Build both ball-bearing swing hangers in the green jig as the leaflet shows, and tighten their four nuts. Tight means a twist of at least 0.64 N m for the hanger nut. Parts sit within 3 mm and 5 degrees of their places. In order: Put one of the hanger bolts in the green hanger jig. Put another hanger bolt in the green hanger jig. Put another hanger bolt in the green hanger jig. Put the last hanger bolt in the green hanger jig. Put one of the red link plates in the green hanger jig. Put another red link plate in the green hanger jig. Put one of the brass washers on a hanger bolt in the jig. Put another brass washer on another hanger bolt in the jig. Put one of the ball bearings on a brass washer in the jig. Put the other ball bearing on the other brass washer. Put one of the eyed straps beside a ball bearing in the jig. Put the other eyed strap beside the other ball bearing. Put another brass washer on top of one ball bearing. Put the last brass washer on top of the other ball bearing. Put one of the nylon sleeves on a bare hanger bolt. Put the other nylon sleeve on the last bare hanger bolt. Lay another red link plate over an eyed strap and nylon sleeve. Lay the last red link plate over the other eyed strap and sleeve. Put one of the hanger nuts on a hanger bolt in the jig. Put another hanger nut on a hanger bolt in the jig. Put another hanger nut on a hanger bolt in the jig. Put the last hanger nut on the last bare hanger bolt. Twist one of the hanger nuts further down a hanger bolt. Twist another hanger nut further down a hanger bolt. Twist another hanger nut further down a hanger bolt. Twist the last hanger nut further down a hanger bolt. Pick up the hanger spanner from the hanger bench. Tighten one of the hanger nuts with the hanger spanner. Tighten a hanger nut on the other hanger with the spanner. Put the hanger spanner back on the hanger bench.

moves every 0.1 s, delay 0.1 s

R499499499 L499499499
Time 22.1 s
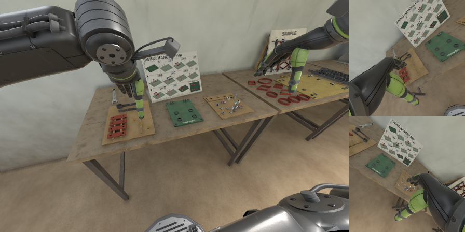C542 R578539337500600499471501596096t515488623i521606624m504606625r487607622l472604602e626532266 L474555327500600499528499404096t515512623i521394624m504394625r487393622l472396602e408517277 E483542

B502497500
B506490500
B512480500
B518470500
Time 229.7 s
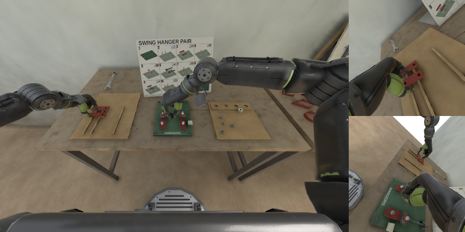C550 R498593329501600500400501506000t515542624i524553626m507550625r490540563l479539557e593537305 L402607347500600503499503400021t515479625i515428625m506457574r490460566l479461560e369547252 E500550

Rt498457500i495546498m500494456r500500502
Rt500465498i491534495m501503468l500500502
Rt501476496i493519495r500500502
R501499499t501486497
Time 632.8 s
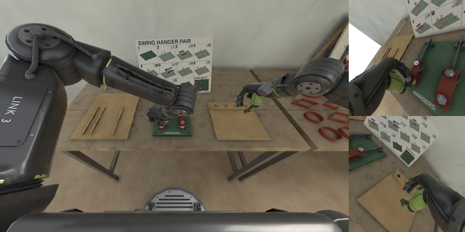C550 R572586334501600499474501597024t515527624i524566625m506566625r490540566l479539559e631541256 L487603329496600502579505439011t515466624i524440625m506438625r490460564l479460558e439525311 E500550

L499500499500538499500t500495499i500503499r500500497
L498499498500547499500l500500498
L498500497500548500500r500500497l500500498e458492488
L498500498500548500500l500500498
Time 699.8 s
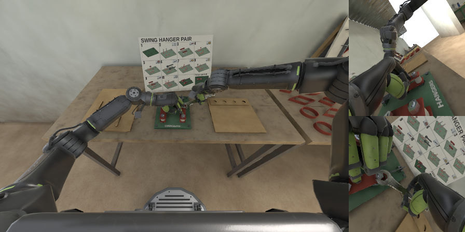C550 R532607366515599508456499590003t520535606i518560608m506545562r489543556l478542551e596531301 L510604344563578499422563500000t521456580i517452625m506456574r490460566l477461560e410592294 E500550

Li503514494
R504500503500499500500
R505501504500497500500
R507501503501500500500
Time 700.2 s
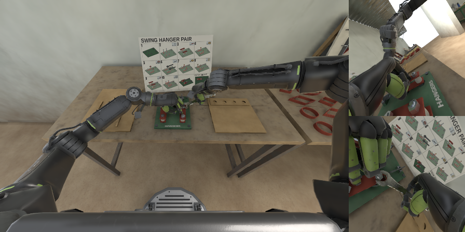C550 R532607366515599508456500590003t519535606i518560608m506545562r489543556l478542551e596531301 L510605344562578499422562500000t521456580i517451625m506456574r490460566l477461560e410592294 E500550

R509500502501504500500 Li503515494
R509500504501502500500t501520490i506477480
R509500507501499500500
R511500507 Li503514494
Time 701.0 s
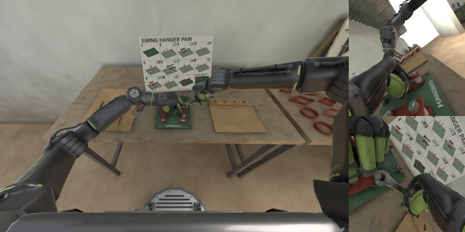C550 R533607367514599508457499590003t521535606i519560608m506545562r489543556l478542551e598531301 L510605344563578500422563501000t521456580i517452624m506456574r490460566l477461560e411592295 E500550

hold
Li503514494
hold
R507500500500504499500
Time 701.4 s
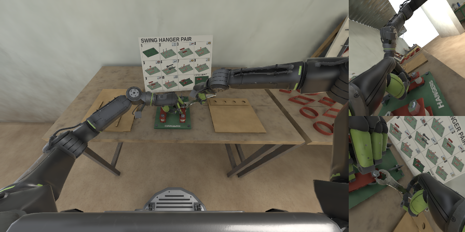C550 R534607367514599508458499591002t521535606i519561608m506545562r489543556l478542551e597531301 L510605344562578500422562500000t521456580i517454624m506456574r490460566l477461560e410592294 E500550

R509500498501508499500 Li503512495
R509500497501509500500
R504500495501507501500
R502498498500504500500t500520486i503482489
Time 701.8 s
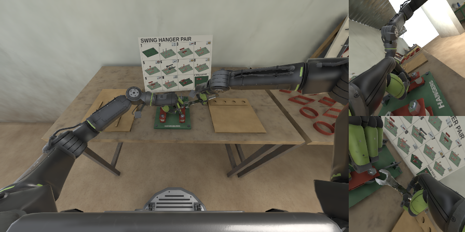C550 R537608365515599507468499595002t520535607i519559607m506545562r489543556l478542551e598531300 L510604344562578500422562500000t521456580i518455624m506456574r490460566l477461560e409592294 E500550

R503498501t500517488i503485491m500500501r500500501
R503497503t500514490i502488493m500499502l500500501 Li502510495
R503497503t499511492i502490495m500499503r500499502l501499502
Rt499509494i501494497m500499503r500499502l501499502 Li502510495
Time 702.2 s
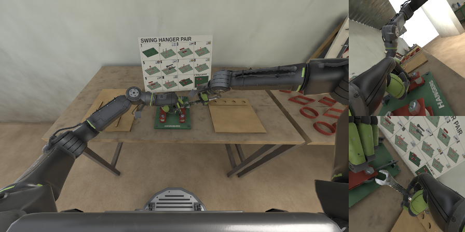C550 R538607366516599506469499595002t520534607i519558607m506544564r490543557l478541552e598531300 L510604344562578500422562500000t521456580i518455623m506456574r490460566l477461560e410592294 E500550

Rt499506496i500497499m500500503r500499503l501499502 Li500507497
Rt499504497i500499500m500500503r500499503l500499503 Li500506497
Rm500500503r500499503 Li500505498
R500499500m500500503l500500502 Li501507497
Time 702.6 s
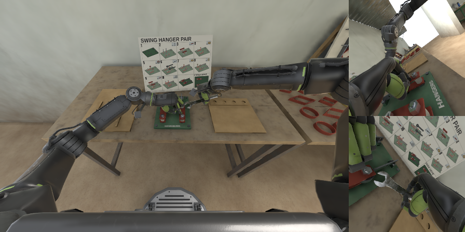C550 R538607366516599506469499595003t519534607i518559607m506544567r490541560l478540554e598531300 L510605344562578500422562500000t521456580i518454624m506456574r490460566l477461560e410592294 E500550

Rr500500502l501500502 Li500506497
R500490500t500505497m500500502r500500501 Li500506497
R500476499e500485495 Li500505497
R501469493501504502500e503482491
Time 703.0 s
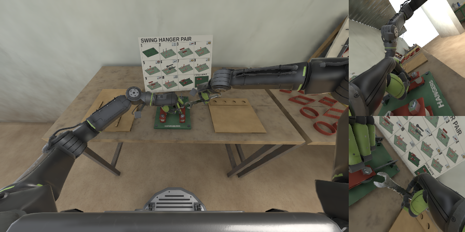C550 R538602366516599506469499595003t518534607i518560608m506544570r490541562l479540557e599528299 L510605344562578499422562500000t521456580i517454624m506456574r490460566l477461560e410592294 E500550

R502472483501510504500 Li500504498
R504481472500517506500 Li499504498
R506490463499522508500 Li499503498
R506498462499523508500e510496490
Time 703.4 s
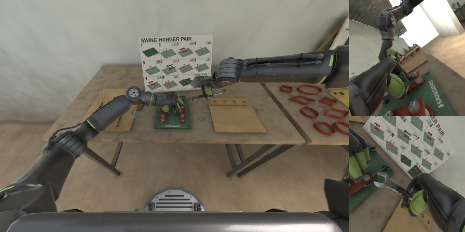C550 R540594355508600504492497600003t518534607i518560608m506544571r490541562l479540557e604524293 L510604344562578500422562500000t521456580i517453624m506456574r490460566l477461560e410592294 E500550

R505501467499520507500e506497493 Li499502499
R504507477498514505500 Li498502499
R502514487498508503500 Li498501499
R501520494499504501500 Li498501499
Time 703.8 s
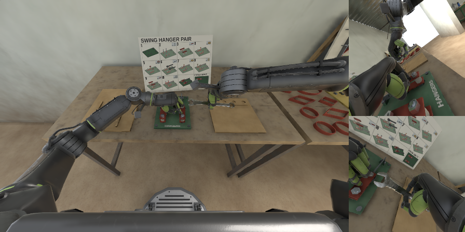C550 R541596345501600502514498599003t518534607i518560608m506544571r490541562l479540557e606525292 L510605344562578500422562500000t521456580i517452624m506456574r490460566l477461560e410592294 E500550

R500522498 Li498500499
R500523500 Li497500499
R500523500e496510507 Li497499500
R500523500e495509507
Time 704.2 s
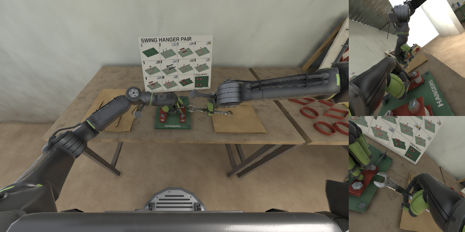C550 R541606344501600501516499599003t518534607i518560608m506544571r490541562l479540557e605530295 L509605344562578500422562500000t521456580i517451625m506456574r490460566l477461560e410592294 E500550

R500522500
R500515500
R501506500
hold
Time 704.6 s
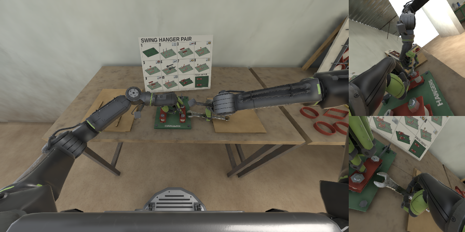C550 R541614343501600501516499599003t518534607i518560608m506544571r490541562l479540557e604533297 L509605344562578500422562500000t521456580i517450625m506456574r490460566l477461560e410592294 E500550

hold
hold
R500503501 Li498501499
R500508501499499500500
R500509501
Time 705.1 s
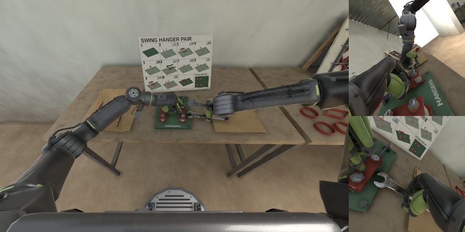C550 R541615344501600501515499599003t518534607i518560608m506544571r490541562l479540557e604534297 L509605344562578500422562500000t521456580i517450625m506456574r490460566l477461560e410592294 E500550

R500507500t501503498i500498499 Li497500499
R500504500t500501500i500498499
Rt500498501i500500499
Rt500496502i500502500
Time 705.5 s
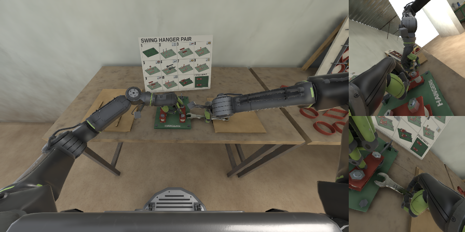C550 R541616344501600501515499599003t518534605i518562608m506544571r490541562l479540557e604535298 L509605345562578500422562500000t521456580i517450625m506456574r490460566l477461560e410592294 E500550

Rt500494501i500504499 Li497499500
Rt500491501i499507500m500500502r500500502l500500501
Rt499494500l500500502
Rm500500503r500500502 Li498501499
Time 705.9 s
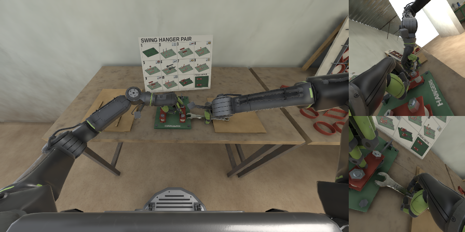C550 R541617344501600500515500599016t518525607i517568608m506544572r490541564l479540558e604535298 L509605344562578500422562500000t521456580i517449625m506456574r490460566l477461560e410592294 E500550

R501499500i500501500
R501492500t500501500r500499501l500500501
R501485500i500499500
R500483500r500499501 Li498500499
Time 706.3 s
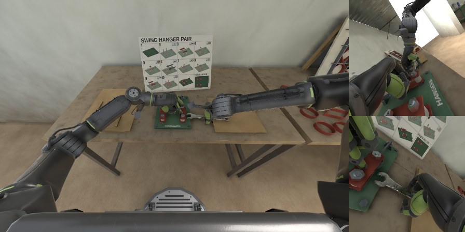C550 R541614344501600500515500599016t517525607i517569608m506544574r490540565l478539559e604534297 L509605344562578500422562500000t521456580i517450625m506456574r490460566l477461560e410592294 E500550

R500484500e501489496
R500490500
Li497499500
hold
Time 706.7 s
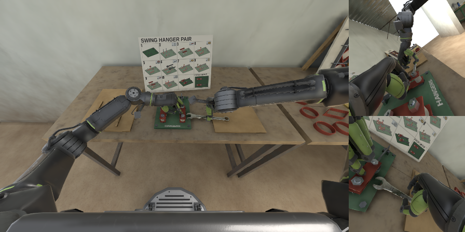C550 R541610344501600500515500599015t517526607i517568608m506544574r490540566l478539559e604531296 L509605344562578500422562500000t521456580i517450625m506456574r490460566l477461560e410592294 E500550

hold
Li498501499
hold
R501500501
hold
Li498500499
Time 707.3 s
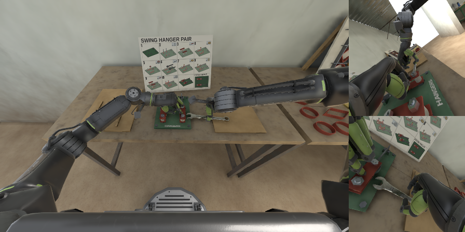C550 R541610344501600500515500599015t517526607i517568608m506544574r490540566l478539559e604531296 L509605344562578500422562500000t521456580i517450625m506456574r490460566l477461560e410592294 E500550

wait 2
R500506500500498500500 Li498499500
R500513500501496500500
R500514500501496500500
R500510500
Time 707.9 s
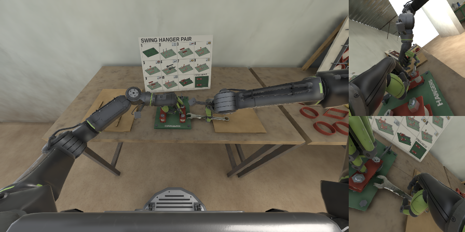C550 R541614344501600501510499599015t517526607i517568608m506544574r490540566l478539559e605534296 L509605344562578500422562500000t521456580i517450625m506456574r490460566l477461560e410592294 E500550

R501508500 Li498500499
R501508500
R501505500
R500502500
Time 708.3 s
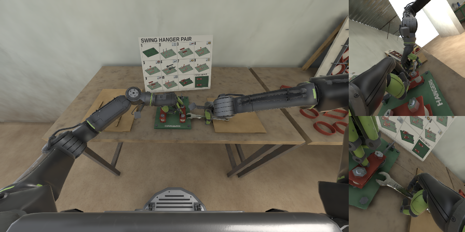C550 R541617344501600501510499599015t517526607i517568608m506544574r490540566l478539559e605536297 L509605344562578500422562500000t521456580i517450625m506456574r490460566l477461560e410592294 E500550

Li498499500
Rt501504500i501495500
hold
Ri500495500 Li498500499
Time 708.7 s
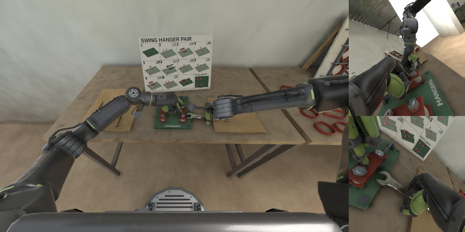C550 R541618344501600501510499599011t518528607i518565608m506544574r490540566l478539559e605536297 L509605344562578500422562500000t521456580i517449625m506456574r490460566l477461560e410592294 E500550

Rt500503500i501495500
Ri501495500 Li498501499
Ri500499500
Rt500499499i500499499
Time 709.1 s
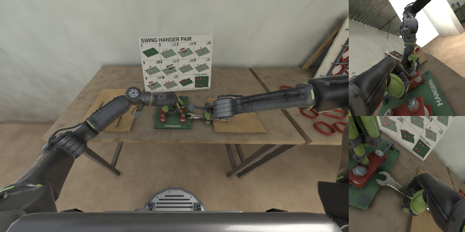C550 R541618344501600501510499599007t518530607i518562608m506544574r490540566l478539559e605536297 L509605344562578500422562500000t521456580i517450625m506456574r490460566l477461560e410592294 E500550

Rt500507496i501491495m500500499r500500499l501500499
Rt501517491i503483490m500500497r500500497l501500497
Rt503523487i505479486 Li498500499
Rm500500497r500500497
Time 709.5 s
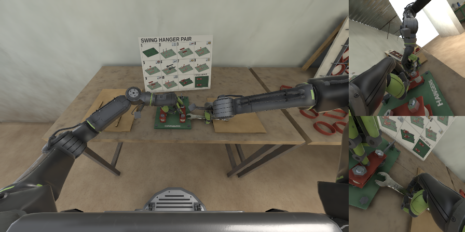C550 R541618344501600501510499599004t517533605i520559607m506544571r490540563l479540557e605536297 L509605344562578500422562500000t521456580i517450625m506456574r490460566l477461560e410592294 E500550

Rt503522488i503479486m500500497r500500497l501500498
Rm500500497l501501498
Rm500500497r500500497l500500498
Rt503522487m500500497r500501497l500500498 Li498499499
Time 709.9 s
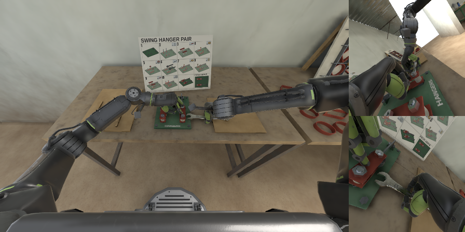C550 R541618344501600501510499599003t518533606i519559607m506544568r490540561l479540555e605536297 L509605344562578500422562500000t521456580i517450625m506456574r490460566l477461560e410592294 E500550

hold
Ri504478485m500500497r500501498l500501498
R500499500t503520488i504479487m500500497r500501498l500501498
R500496500t502516491i503482490
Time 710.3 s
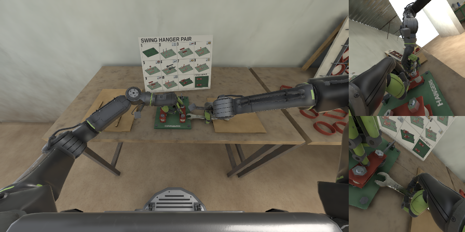C550 R541618344501600501510499599003t518534606i519559607m506544564r490541558l478541552e605536297 L509605344562578500422562500000t521456580i517450625m506456574r490460566l477461560e410592294 E500550

R500492500t502514492i503484491m500501498l500501499
R501488500t502513493i503485492r500501499l500501499e500490497
R501484500t502512494i503487493 Li498499500
R500480500t501511494r500501499
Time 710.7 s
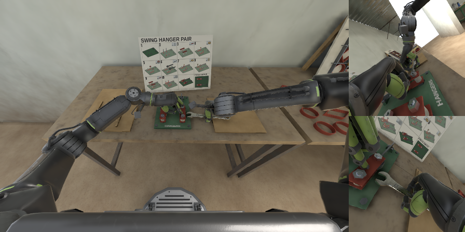C550 R541612344501600501510499599004t519533606i521559609m506545563r490542556l478542551e605532296 L509605344562578500422562500000t521456580i517450625m506456574r490460566l477461560e410592294 E500550

R500477500t500510495i502488493r499501499
R501477500
R501479500t503509496
R500487500
